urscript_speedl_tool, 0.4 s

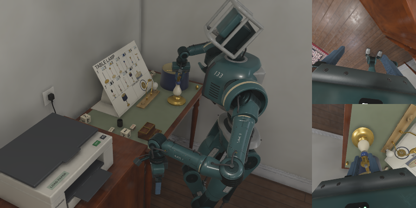R 188 964 1849, -3 96 27, -100 -1 -7, 27. L 37 1005 974, 0 100 -1, -13 1 99, 110. Base. Camera 1885, 2 54 84, 100 -4 0

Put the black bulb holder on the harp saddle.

speedl(in_tool([0.030, 0.051, -0.139, 0.00, 0.05, 0.00]), a=5) # right
rq_move(142) # right
speedl(in_tool([0.000, 0.000, 0.000, 0.00, 0.00, 0.00]), a=5) # left
rq_move(0) # left
set_base([0.000, 0.000, 0.000])
